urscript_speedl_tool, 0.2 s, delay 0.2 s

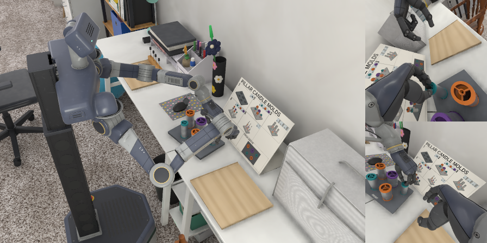R 160 1122 1201, -20 97 16, 63 0 77, 48, tips 15 15 124, 24 78 125, 7 79 125, -10 40 66, -22 40 59. L 135 1197 1365, 7 100 -1, -68 6 73, 14, tips 15 -32 124, 24 -59 126, 7 -62 126, -10 -43 56, -22 -40 53. Base. Camera 1323, -1 65 76, 100 1 0

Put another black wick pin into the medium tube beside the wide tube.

speedl(in_tool([0.000, 0.000, 0.000, 0.00, 0.00, 0.00]), a=5) # right
rq_move(129) # right
set_thumb([0.000, 0.000, 0.000]) # right
set_index([0.000, 0.000, 0.000]) # right
set_middle([0.000, 0.000, 0.000]) # right
set_ring([0.000, 0.000, 0.000]) # right
set_little([0.000, 0.000, 0.000]) # right
speedl(in_tool([0.083, 0.054, -0.100, -0.08, 0.04, -0.41]), a=5) # left
rq_move(181) # left
set_thumb([0.000, 0.000, 0.000]) # left
set_index([0.000, 0.000, 0.000]) # left
set_middle([-0.005, 0.004, -0.005]) # left
set_ring([0.000, -0.001, 0.007]) # left
set_little([0.002, 0.004, 0.011]) # left
set_base([0.000, 0.000, 0.00])
